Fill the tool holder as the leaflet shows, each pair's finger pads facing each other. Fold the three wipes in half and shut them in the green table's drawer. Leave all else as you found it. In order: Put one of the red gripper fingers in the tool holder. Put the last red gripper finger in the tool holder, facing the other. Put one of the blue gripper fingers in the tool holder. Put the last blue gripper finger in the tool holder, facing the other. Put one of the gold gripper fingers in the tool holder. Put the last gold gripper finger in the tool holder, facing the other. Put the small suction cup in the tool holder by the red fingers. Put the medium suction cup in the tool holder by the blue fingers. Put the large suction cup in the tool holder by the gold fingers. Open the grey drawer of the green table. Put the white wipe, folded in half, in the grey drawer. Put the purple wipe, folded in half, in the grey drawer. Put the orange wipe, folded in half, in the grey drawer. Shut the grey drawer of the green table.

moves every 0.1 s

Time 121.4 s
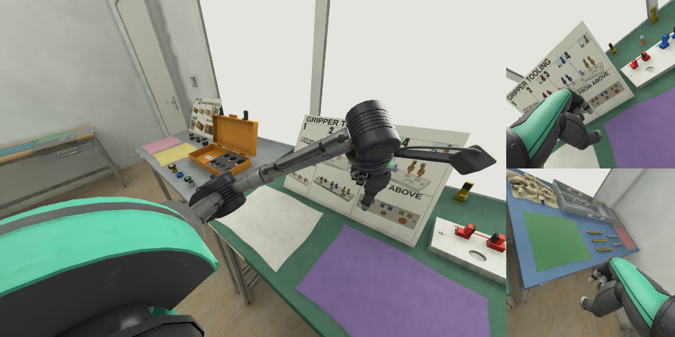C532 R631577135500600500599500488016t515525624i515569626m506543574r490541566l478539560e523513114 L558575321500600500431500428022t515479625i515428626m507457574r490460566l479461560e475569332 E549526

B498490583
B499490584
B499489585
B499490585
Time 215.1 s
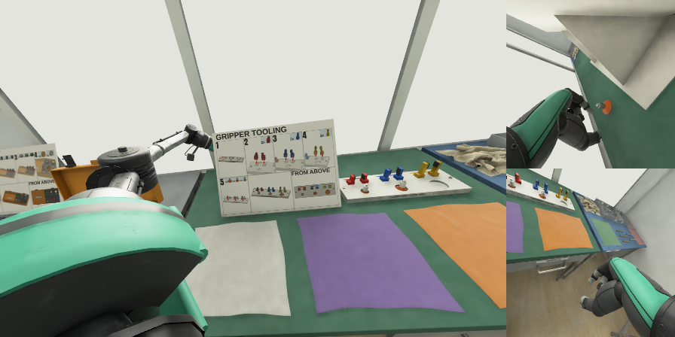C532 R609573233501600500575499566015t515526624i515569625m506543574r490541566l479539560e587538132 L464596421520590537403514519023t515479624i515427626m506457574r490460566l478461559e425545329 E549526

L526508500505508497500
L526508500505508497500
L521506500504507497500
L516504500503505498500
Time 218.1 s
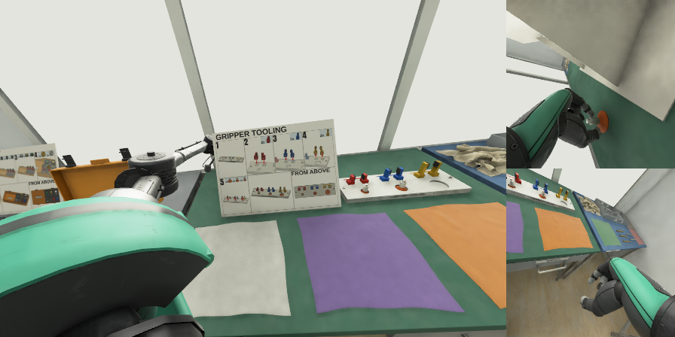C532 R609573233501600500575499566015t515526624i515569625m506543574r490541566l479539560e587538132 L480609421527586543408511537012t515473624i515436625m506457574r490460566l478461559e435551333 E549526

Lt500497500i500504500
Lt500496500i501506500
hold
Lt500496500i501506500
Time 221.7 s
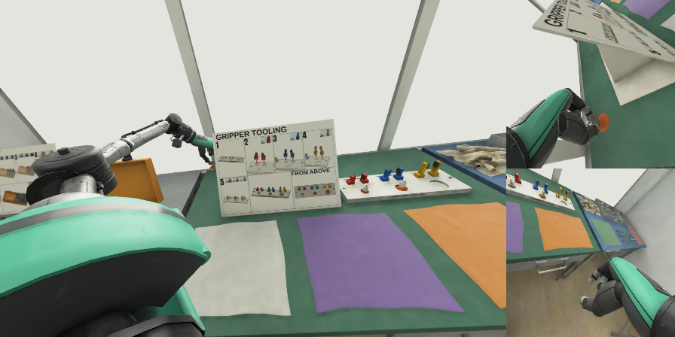C532 R609573233501600500575499566015t515526624i515569625m506543574r490541566l479539560e587538132 L445588410496599517403500477002t516467624i516445625m506455563r490458556l478459551e410537318 E549526

L500500500
hold
L498498495501499501500
L494496487501497501500
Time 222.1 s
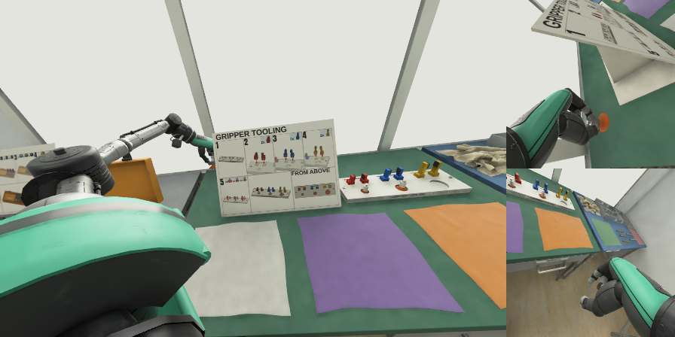C532 R609573233501600500575499566015t515526624i515569625m506543574r490541566l479539560e587538132 L445588409495598517403499477002t516467624i516445625m506455563r490458556l478459551e409537317 E549526

L488493477501495502500
L484489468501493504500
L483487462501492504500
L485486459500493503500
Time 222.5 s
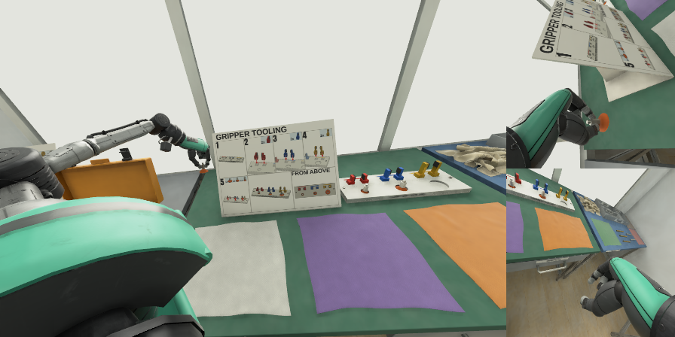C532 R609573233501600500575499566015t515526624i515569625m506543574r490541566l479539560e587538132 L438583395488598518406495466002t516467624i516445625m506455563r490458556l478459551e398530303 E549526

L489486458500494502500
L494484458500495501500
L499484459499496500500
L503485459498496499500
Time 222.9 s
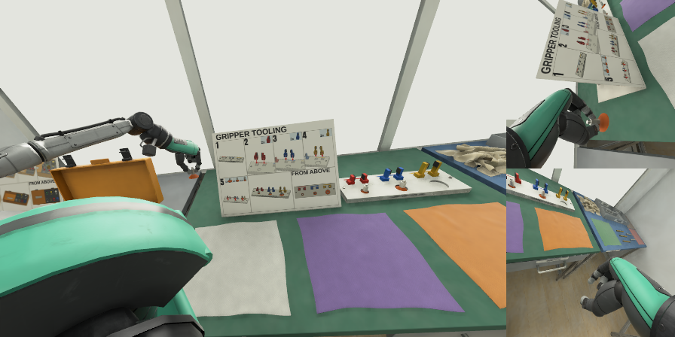C532 R609573233501600500575499566015t515526624i515569625m506543574r490541566l479539560e587538132 L436577377485597517409493459002t516467624i516445625m506455563r490458556l478459551e392523285 E549526

L511489462498496498500
L522493466497498497500
L531496469496499497500
L533498470495498497500
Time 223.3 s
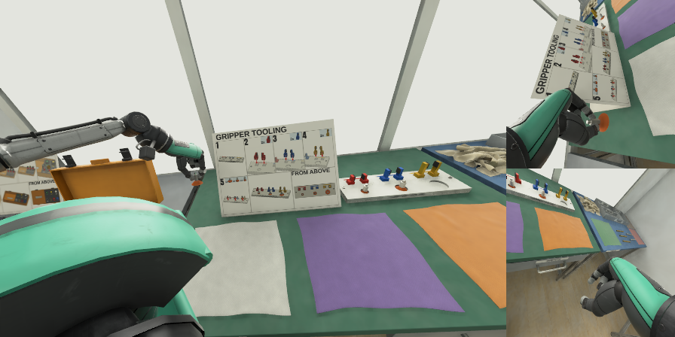C532 R609573233501600500575499566015t515526624i515569625m506543574r490541566l479539560e587538132 L446574362488598513410495456002t516467624i516445625m506455563r490458556l478459551e390519274 E549526

L534498471496498496500
L534498473497499496500
L537500479498499497500
L542502487
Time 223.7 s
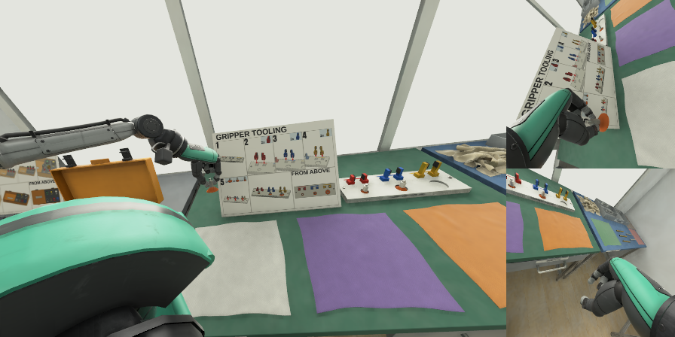C532 R609573233501600500575499566015t515526624i515569625m506543574r490541566l479539560e587538132 L462574351492599509411497454002t516467624i516445625m506455563r490458556l478459551e391516272 E549526

L545503493501500499500
L546503495
L546503495501500499500
L545503495502500499500t502484495i502514495r499499500
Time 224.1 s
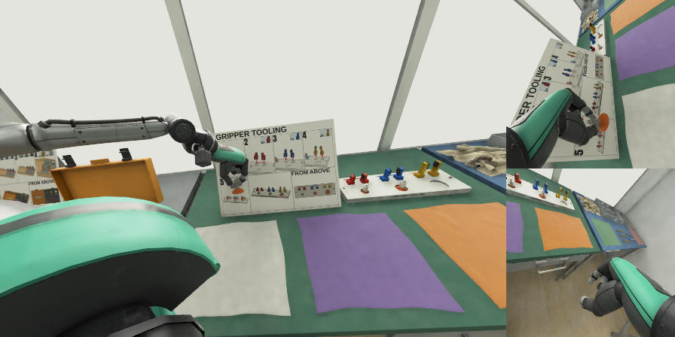C532 R609573233501600500575499566015t515526624i515569625m506543574r490541566l479539560e587538132 L481575349492599510411498454002t516467624i516445625m506455563r490458556l478459551e396511283 E549526

L545503494
L545502494502500499500
L546503495502501499500
L545505497503501499500
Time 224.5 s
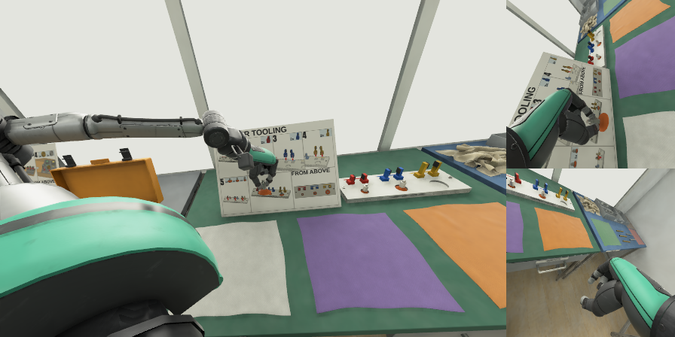C532 R609573233501600500575499566015t515526624i515569625m506543574r490541566l479539560e587538132 L501577347493599513411499455001t516466624i516444626m506455563r490457556l478459551e403511300 E549526

L545506498504501499500
L544505498505502500500
L541505499505502500500
L532504500504501500500
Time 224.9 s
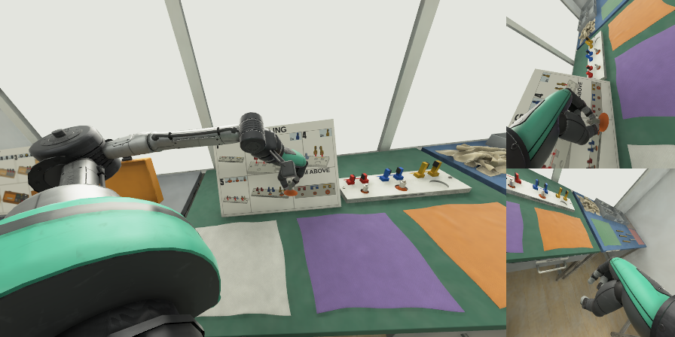C532 R609573233501600500575499566015t515526624i515569625m506543574r490541566l479539560e587538132 L519579346493598519410502457001t516466624i516444626m506455563r490457556l478459551e414529320 E549526

L525503500503500500500
L524503499503501500500e535567515
L531504498503501500500e543551512
L540505498504502501500
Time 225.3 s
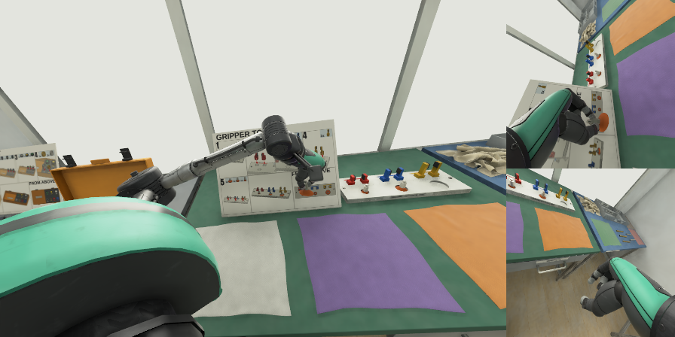C532 R609573233501600500575499566015t515526624i515569625m506543574r490541566l479539560e587538132 L529581346493597522410503457001t516466624i516444626m506455563r490457556l478459551e429559328 E549526

L546506497505502501500
L546506497506502501500
L539505497505502501500
L529504498504502500500t501486495i503516493
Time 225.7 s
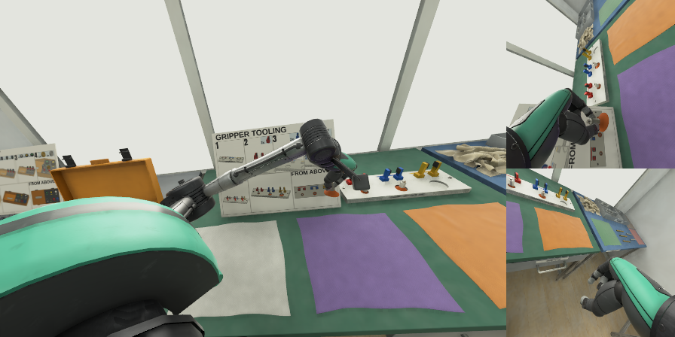C532 R609574233501600500575500566015t515526624i515569625m506543574r490541566l479539560e587538132 L549583346491595530408504460001t516466624i516444626m506455563r490457556l478459551e451571331 E549526

L517502499
hold
hold
hold
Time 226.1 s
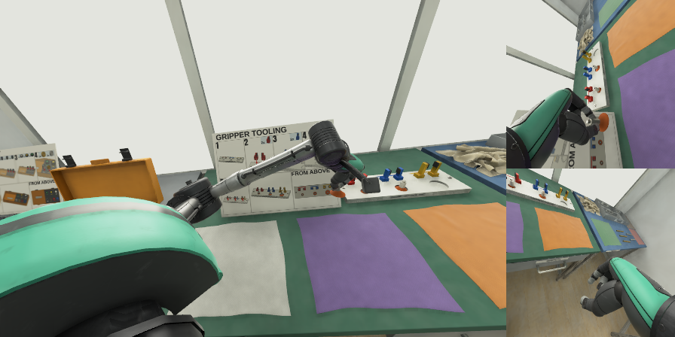C532 R609573233501600500575499566015t515526624i515569625m506543574r490541566l479539560e587538132 L552584346492595531408505461001t516466624i516445625m506455563r490457556l478459551e455572331 E549526

Li503514495 B502498502
B508491506
B515483511
B522475516
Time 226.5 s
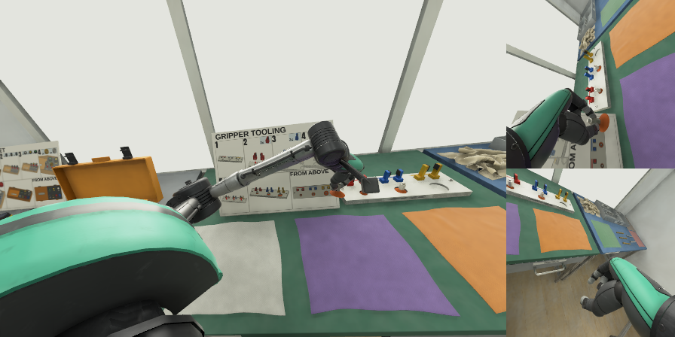C532 R609573233501600500575499566015t515526624i515569625m506543574r490541566l479539560e586538131 L552583346493595531408506461001t516466624i518444626m506455563r490457556l478459551e455572331 E549526

B528469520
B534464523
B537460526
B539457528
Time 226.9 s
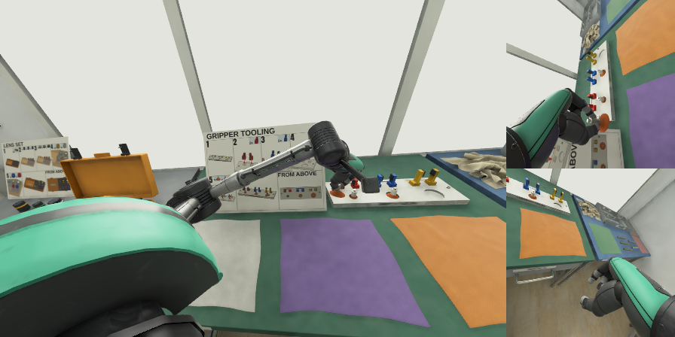C532 R609573233501600500575499566015t515526624i515569625m506543574r490541566l479539560e583538131 L552584346493595531408506461001t516466624i518444626m506455563r490457556l478459551e454572331 E549526

L501500500 B540456529
B540457528
B538460527
B534463525
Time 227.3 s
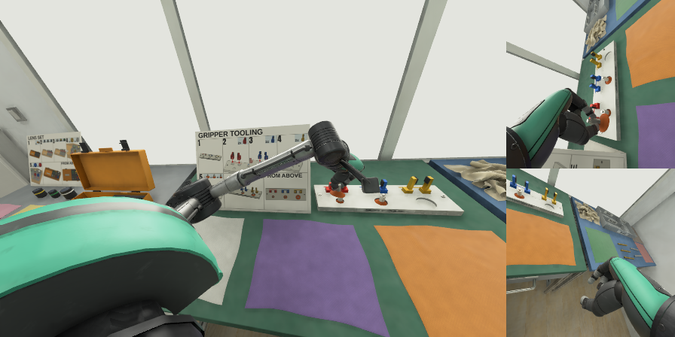C532 R609574233500600500575500566015t515526624i515569625m506543574r490541566l479539560e583538131 L552584346492595531408505461001t516466624i518444626m506455563r490457556l478459551e453572332 E549526

B529468521
B523475516
B516482511
B509490507
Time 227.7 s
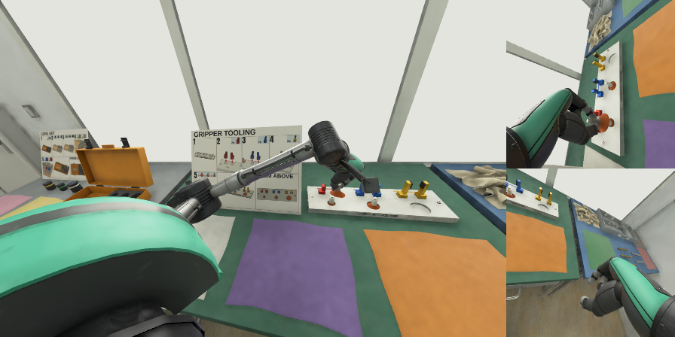C532 R609574233500600500575500566015t515526624i515569625m506543574r490541566l479539560e585538132 L551584346492595531408505461001t516466624i518444626m506455563r490457556l478459551e454572331 E549526

Lt503486495i501515493
hold
hold
hold
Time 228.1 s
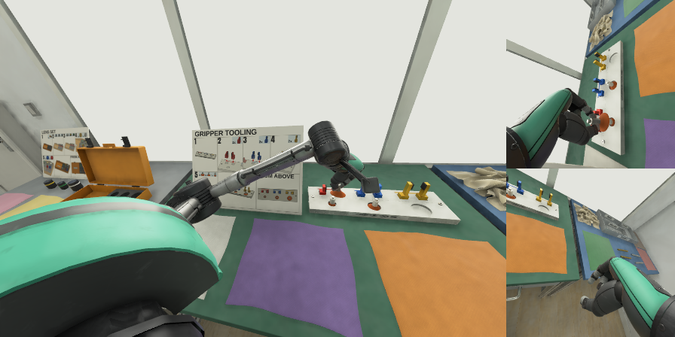C532 R609573233501600500575499566015t515526624i515569625m506543574r490541566l479539560e587538132 L552584346493595531408506461001t517466624i518444625m506455563r490457556l478459551e456572331 E549526

hold
hold
hold
hold
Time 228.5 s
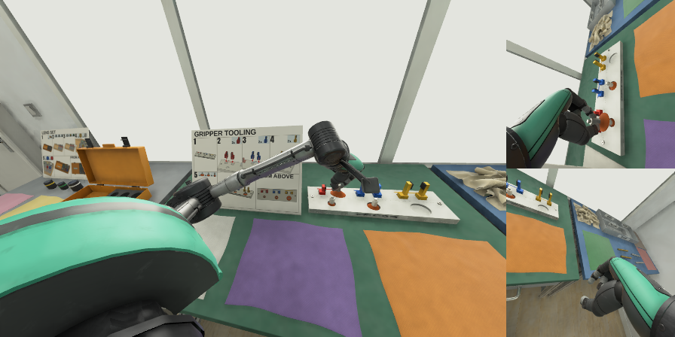C532 R609574233501600500575499566015t515526624i515569625m506543574r490541566l479539560e587538132 L552584346492595531408505461001t517466624i518444625m506455563r490457556l478459551e455572331 E549526

L507500499501501500500
L516501497502502500500
L526502496503504500500
L532503495504505500500
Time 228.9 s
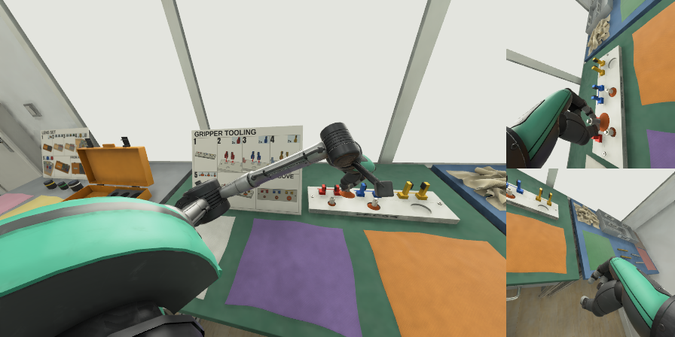C532 R609574233501600500575499566015t515526624i515569625m506543574r490541566l479539560e587538132 L558584345493594533407506464001t517466624i518444625m506455563r490457556l478459551e461573330 E549526

L535503494504505500500
L535503494504505499500
L535503494504506499500
L535503494504506499500
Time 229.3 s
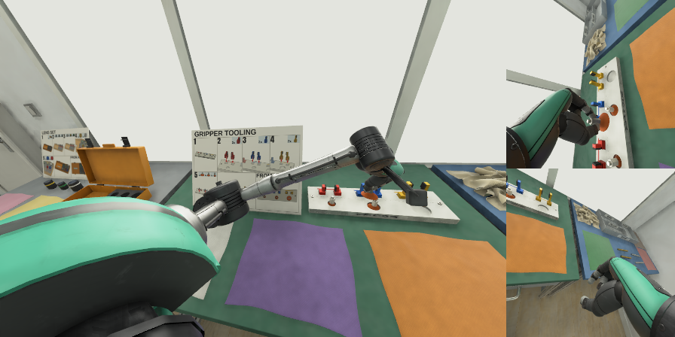C532 R609573233501600500575499566015t515526624i515569625m506543574r490541566l479539560e587538132 L575586342497592540404508473001t517466624i518444625m506455563r490457556l478459551e474574328 E549526

L536503494504505499500
L535504495505505499500
L535504495505505499500
L535505495504504500500
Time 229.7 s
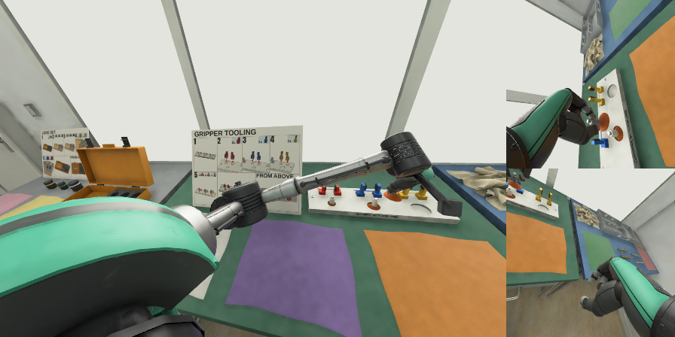C532 R609574233501600500575499566015t515526624i515569625m506543574r490541566l479539560e587538132 L591587340500589546402510480001t517466624i518444625m506455563r490457556l478459551e486573325 E549526

L534508497503503500500
L534511499503501499500
L534512500503500499500
L533512500503500499500
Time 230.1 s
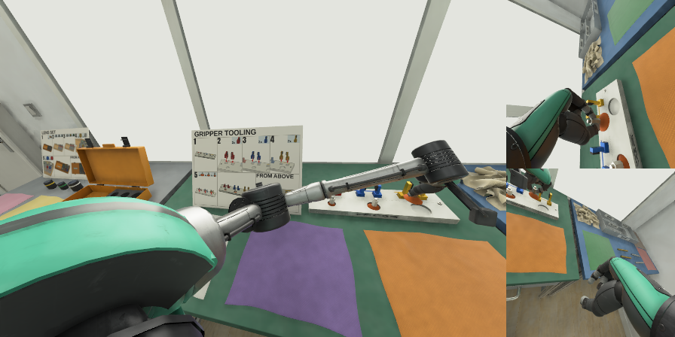C532 R609574233501600500575499566015t515526624i515569625m506543574r490541566l479539560e587538132 L606592340500587549402510482001t517466624i518444625m506455563r490457556l478459551e498572319 E549526

L531515500503500499500t503485495i500514495
L528517500
L518517500501500499500
L509516501
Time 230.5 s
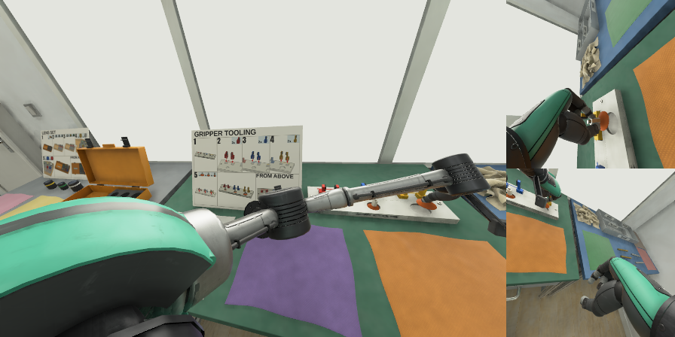C532 R609574233501600500575499566015t515526624i515569625m506543574r490541566l479539560e587538132 L615598340500586551402511482001t519466624i516444625m506455563r490457556l478459551e507570312 E549526

L502511502
L500504501t500486495
hold
hold
hold
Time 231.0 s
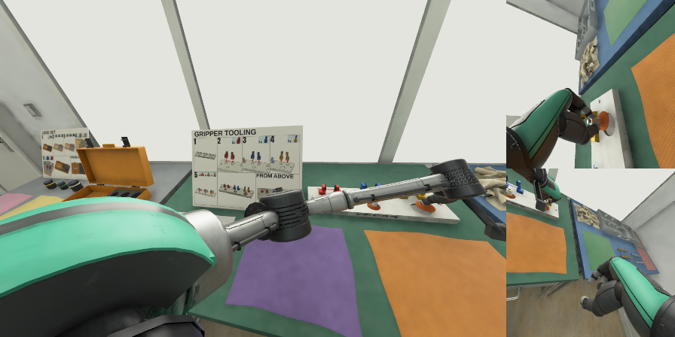C532 R609574233501600500575499566015t515526624i515569625m506543574r490541566l479539560e587538132 L616601341501586551402512482001t519466624i516444625m506455563r490457556l478459551e508571312 E549526

Lt499486495i503515494
hold
L501499500
hold
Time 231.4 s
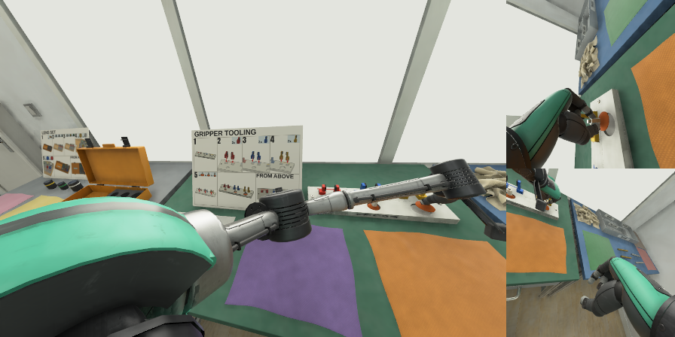C532 R609574233501600500575499566015t515526624i515569625m506543574r490541566l479539560e587538132 L616601341501586551402512482001t518466623i517444626m506455563r490457556l478459551e508571311 E549526

hold
hold
L499501500
L498502500
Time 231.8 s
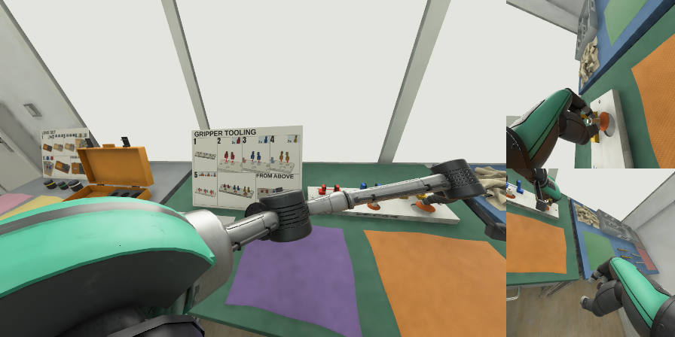C532 R609574233501600500575499566015t515526624i515569625m506543574r490541566l479539560e587538132 L616601341501586551402512482001t518466623i517444626m506455563r490457556l478459551e508571311 E549526

L498503500t499486495
L497503500
L497503501
L497504501
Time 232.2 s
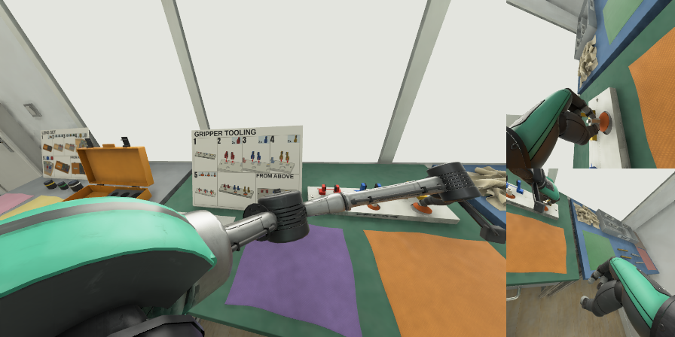C532 R609574233501600500575499566015t515526624i515569625m506543574r490541566l479539560e587538132 L615602341501586551402512482001t517466623i517444626m506455563r490457556l478459551e507572312 E549526

L498503501
L499502500
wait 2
L500500500
hold
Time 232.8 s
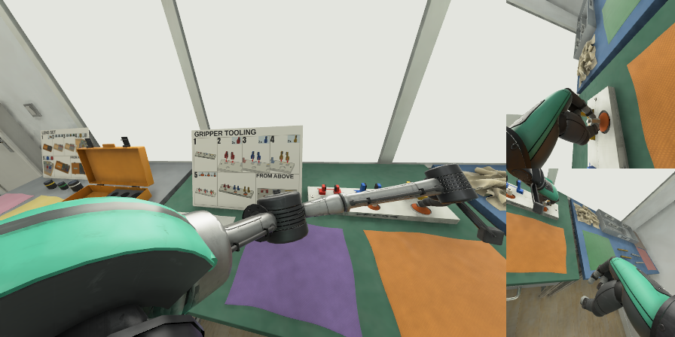C532 R609574233501600500575499566015t515526624i515569625m506543574r490541566l479539560e587538132 L615604341501586551402512482001t517466623i517444626m506455563r490457556l478459551e506572312 E549526

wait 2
L499501500
hold
L500502500
L500502500
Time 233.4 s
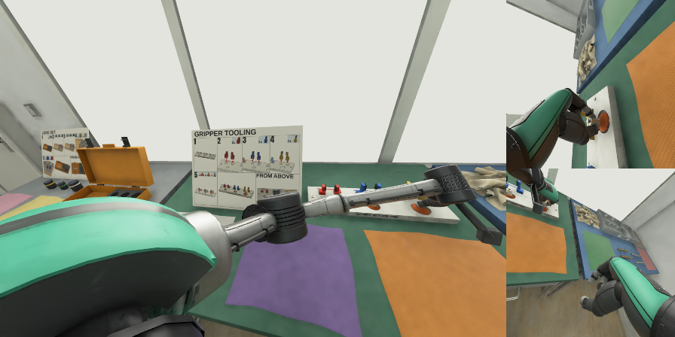C532 R609574233501600500575499566015t515526624i515569625m506543574r490541566l479539560e587538132 L615604341501586551402512482001t517466623i517444626m506455563r490457556l478459551e506572312 E549526

L500502500
L500502500
L500502500
hold
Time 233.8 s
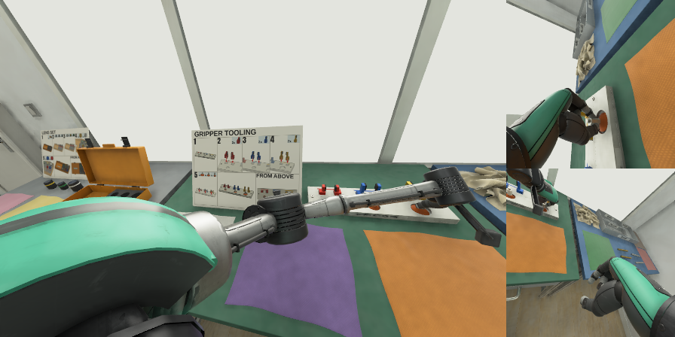C532 R609574233501600500575499566015t515526624i515569625m506543574r490541566l479539560e587538132 L615605341501586551402512482001t517466623i517444626m506455563r490457556l478459551e506573312 E549526

L500501500
hold
hold
Lt500490497i501512496
Lt500496499i500504499
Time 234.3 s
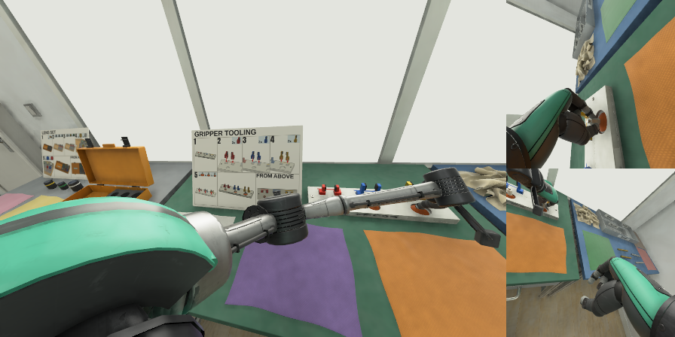C532 R609574233501600500575499566015t515526624i515569625m506543574r490541566l479539560e587538132 L615606341501586551402512482001t517466623i517444625m506455563r490457556l478459551e506573312 E549526

Lt500501500i500499500
Lt500501500
Lt500502500i500498500
Lt500502500i500498500
Lt500506500i500493500m500500502r500501501l500501501
Lt499508500i499490499m500501505r500500503l500501504
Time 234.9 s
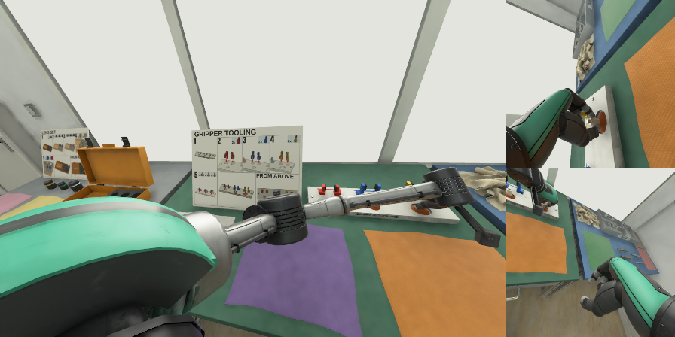C532 R609574233501600500575499566015t515526624i515569625m506543574r490541566l479539560e587538132 L615606341501586551402512482010t516471624i517438626m506455564r490458557l478459552e506573311 E549526

Lm500501504r500501504l500501503
Lt499502501i499496500m500501507r501503504l501501506
Lm500500506r500502506l501501504
Li499500500m500500503r500501505l501501504
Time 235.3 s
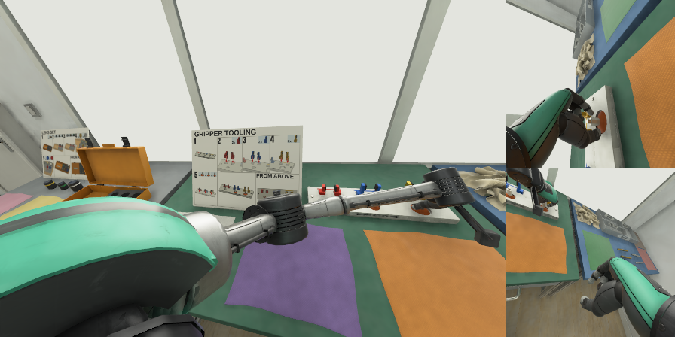C532 R609574233501600500575499566015t515526624i515569625m506543574r490541566l479539560e587538132 L615606341501586551402512482017t515476625i516431626m507457571r490460562l478461557e506573311 E549526

Lt500499500m500500502
Lm500500502r500500502
Ll500500501
L500498499t500503500i500497500
L500491499t500505500i500495500e500494504
L499481499i500496500
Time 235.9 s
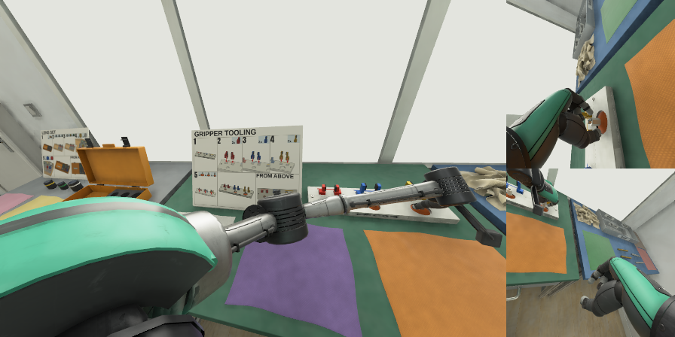C532 R609574233501600500575499566015t515526624i515569625m506543574r490541566l479539560e587538132 L615604341501586551402512482019t515477625i515429625m507457574r490460566l478461560e506572312 E549526

L496472498
L493466494
L485468486
L477474480
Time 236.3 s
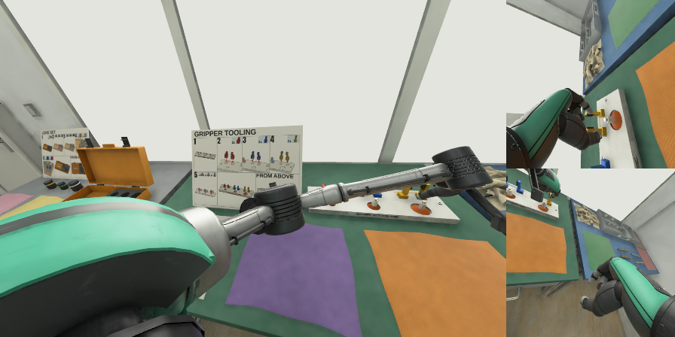C532 R609573233501600500575499566015t515526624i515569625m506543574r490541566l479539560e587538132 L611592338501586551402512482023t515480625i515427625m507457574r490460566l478461560e504569315 E549526

L471479479499499500500
L469481482497498500500
L465486489493496500500
L460492496489494500500
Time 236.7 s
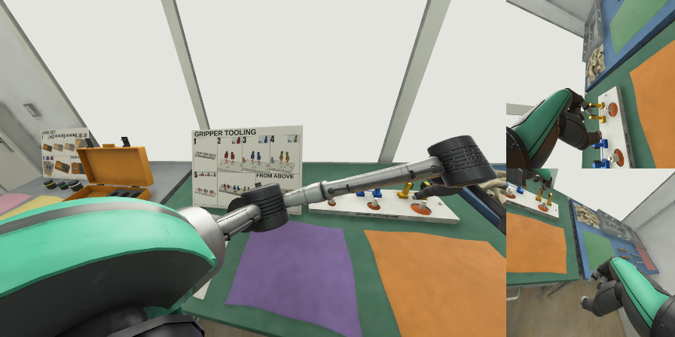C532 R609573233501600500575499566015t515526624i515569625m506543574r490541566l479539560e587538132 L598584330501588547403512479023t515480625i515427625m507457574r490460566l478461560e496572320 E549526

L457495500487493499500e471507512
L457495501487492499500e470506512
L457495501487492499500
L458495501487493499500
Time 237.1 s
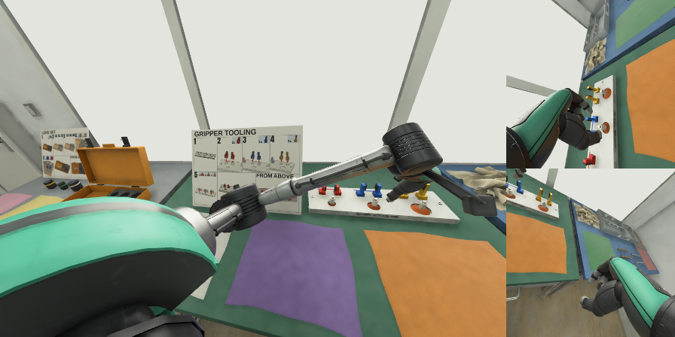C532 R609573233501600500575500566015t515526624i515569625m506543574r490541566l479539560e587538132 L580582329499595531406510467023t515480625i515427625m507457574r490460566l478461560e483576325 E549526

L458495501487493499500
L457495500487492499500
L457495501487492499500
L459495501487493500500
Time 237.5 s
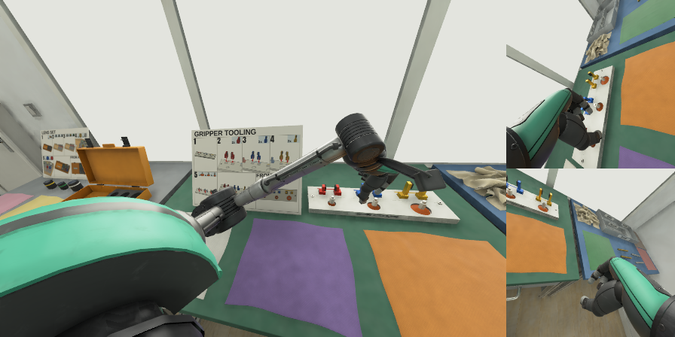C532 R609573233501600500575499566015t515526624i515569625m506543574r490541566l479539560e587538132 L564580329500599515410506457023t515480625i515427625m507457574r490460566l478461560e469578327 E549526

L466496501489495500500
L475498500492496500500
L487499500495497500500
hold
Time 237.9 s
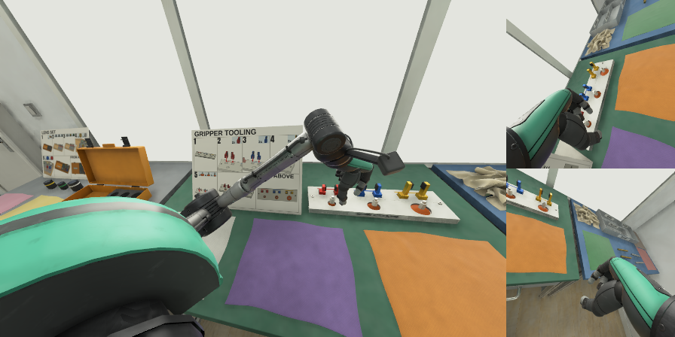C532 R609573233501600500575499566015t515526624i515569625m506543574r490541566l479539560e587538132 L551578329500600501413501451023t515480625i515427625m507457574r490460566l478461560e461580327 E549526

L500500500
hold
hold
B494500506
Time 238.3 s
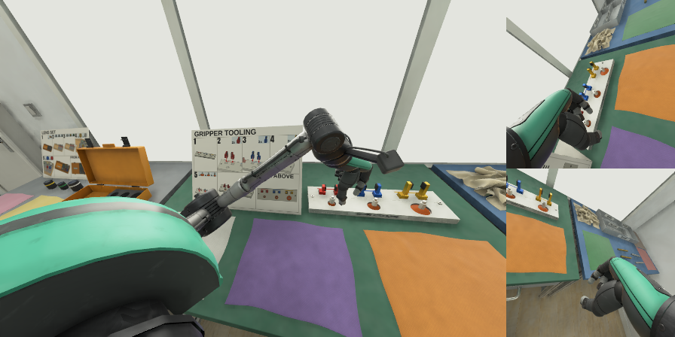C532 R609573233501600500575499566015t515526624i515569625m506543574r490541566l479539560e587538132 L551578329500600500413500450023t515480625i515427625m507457574r490460566l478461560e461580327 E549526

B484501518
B473501530
B462501541
B453501552
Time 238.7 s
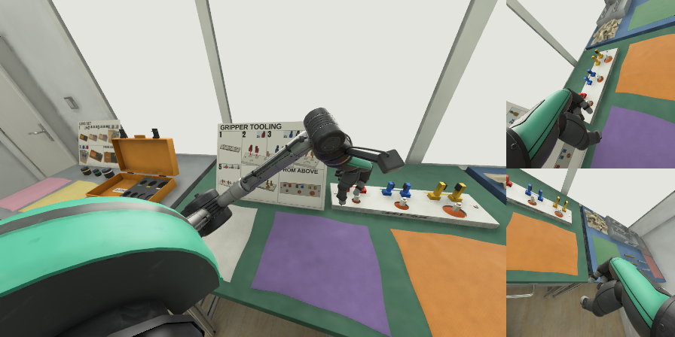C532 R609574233500600500575500566015t515526624i515569625m506543574r490541566l479539560e587538131 L551579329500600500413500450023t515480625i515427625m507457574r490460566l478461560e465579328 E549526

B445502561
B439501567
B435501571
B434500574
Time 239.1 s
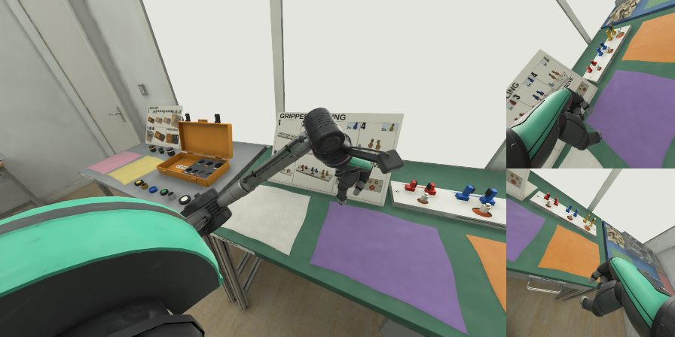C532 R609573233501600500575500566015t515526624i515569625m506543574r490541566l479539560e587538131 L551579329500600500413500450023t515480625i515427625m507457574r490460566l478461560e461580326 E549526

B434500573
B436500570
B440501565
B447501559
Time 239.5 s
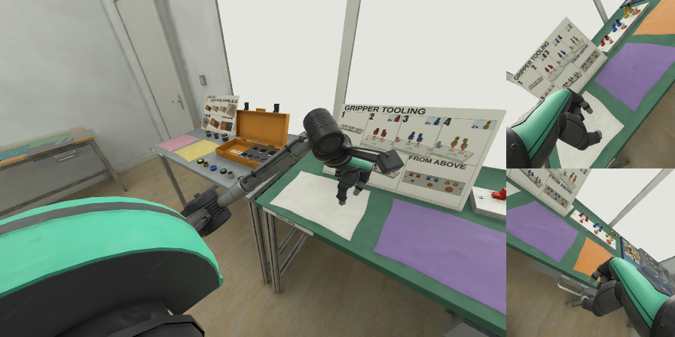C532 R609573233501600500575499566015t515526624i515569625m506543574r490541566l479539560e588538132 L551578329501600500413501450023t515480625i515427625m507457574r490460566l478461560e466580329 E549526

B456502550
B465502539
B476501526
B488501514
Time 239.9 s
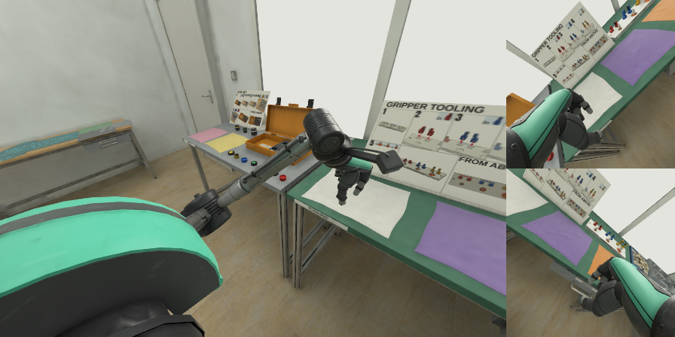C532 R609573233501600500575499566015t515526624i515569625m506543574r490541566l479539560e588538132 L551578329501600500413501450023t515480625i515427625m507457574r490460566l478461560e463580328 E549526

hold
hold
hold
hold
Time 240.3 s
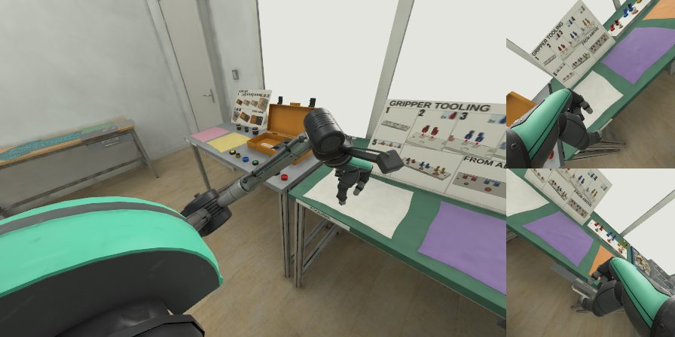C532 R609574233501600500575500566015t515526624i515569625m506543574r490541566l479539560e587538132 L551579329500600500413500450023t515480625i515427625m507457574r490460566l478461560e460580326 E549526

hold
E492501
E471503
E441507
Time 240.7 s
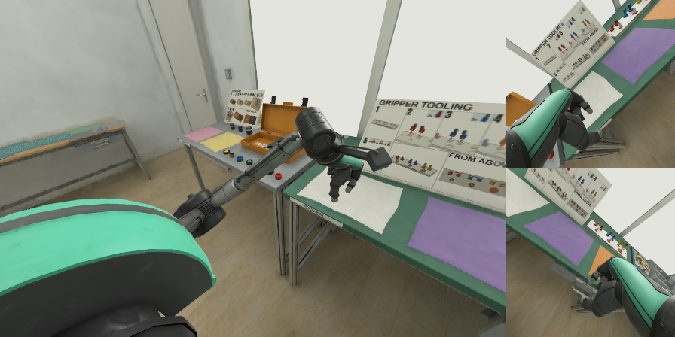C533 R609573240501600500571499571015t515526624i515569625m506543574r490541566l479539560e593538137 L544578332500600500417500445023t515480625i515427625m507457574r490460566l478461560e455579324 E545526

E408512
E380516
E359519
E348520
